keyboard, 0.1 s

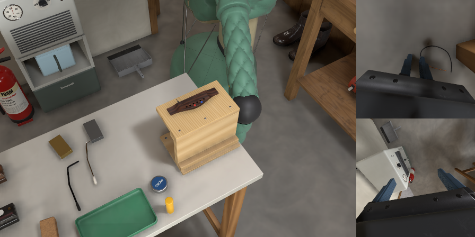R -558 728 1345, 0 100 0, 36 0 -93, 110. L 105 1833 897, 0 100 0, -100 0 4, 20. Camera 1867, -3 81 58, 100 3 0

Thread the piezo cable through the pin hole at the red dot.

L> a2 f2 s1
